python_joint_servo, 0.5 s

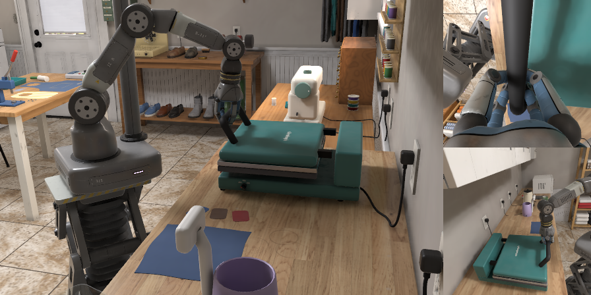R joints -66 28 87 2 71 65, 170 369 180, -8 -8 -99, 100 0 -8, 0, tips 0 -8 123, 4 0 123, 0 5 123, -5 0 121. Torso joints 306. Camera 1377 -312 605, -82 45 -34, 49 87 -3
arm.servo_j([-1.160, 0.489, 1.521, 0.043, 1.231, 1.138])
arm.gripper.move(0.000)
arm.move_thumb(0.000, -0.008, 0.123)
arm.move_index(0.004, 0.000, 0.123)
arm.move_middle(0.000, 0.005, 0.123)
arm.move_ring(-0.005, 0.000, 0.121)
torso.move(0.306)

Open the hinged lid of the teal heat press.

arm.servo_j([-1.150, 0.488, 1.445, 0.045, 1.307, 1.133])
arm.move_thumb(0.000, 0.017, 0.105)
arm.move_index(-0.030, 0.001, 0.092)
arm.move_middle(0.000, -0.030, 0.091)
arm.move_ring(0.025, 0.001, 0.095)
